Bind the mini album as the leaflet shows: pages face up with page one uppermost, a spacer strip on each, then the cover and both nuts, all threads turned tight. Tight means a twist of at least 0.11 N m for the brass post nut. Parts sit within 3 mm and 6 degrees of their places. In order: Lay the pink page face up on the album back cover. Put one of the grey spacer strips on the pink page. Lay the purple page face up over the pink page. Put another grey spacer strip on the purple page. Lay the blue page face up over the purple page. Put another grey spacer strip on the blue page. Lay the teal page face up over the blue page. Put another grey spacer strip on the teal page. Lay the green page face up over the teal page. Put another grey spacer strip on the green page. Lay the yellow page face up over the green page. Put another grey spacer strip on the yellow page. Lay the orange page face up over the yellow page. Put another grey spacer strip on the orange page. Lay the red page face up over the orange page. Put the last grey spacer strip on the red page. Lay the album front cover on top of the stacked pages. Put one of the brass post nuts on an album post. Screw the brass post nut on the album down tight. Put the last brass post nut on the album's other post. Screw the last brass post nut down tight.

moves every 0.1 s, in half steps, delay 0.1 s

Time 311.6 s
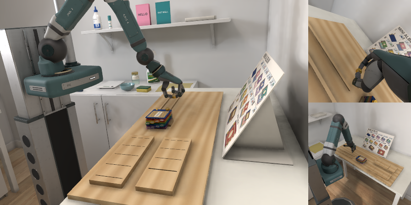C519 R510587514500600500600500498005t518532607i518560608m507545563e444456513

R422488416498522501500
R427492420499522503500
R445506439499516503500
R468520461498510501500
R487520482
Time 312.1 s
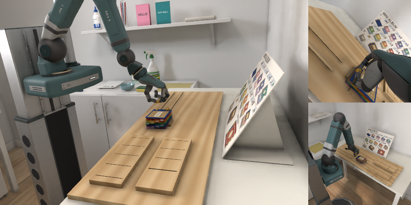C519 R492587497500600500598500481005t518532607i518560608m507545563e436450503

hold
R500500496
hold
hold
hold
